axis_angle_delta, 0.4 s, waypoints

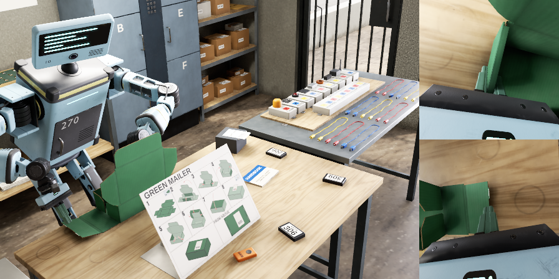R 485 -401 66, 43 5 -90, 1 -100 -5, 0. L 552 -7 24, 40 -6 -91, -12 -99 1, 10. Base. Camera 1739 -1176 1021, -55 71 -44, 81 59 -5

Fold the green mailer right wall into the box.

right position: 0.1 -1.7 -4.3; rotation: 0.42 -0.27 -0.86 10.6; gripper: 0.0
left position: 0.4 0.3 -0.8; rotation: -0.03 -1.00 0.07 2.3; gripper: 0.8
base: 0.0 0.0 0.0
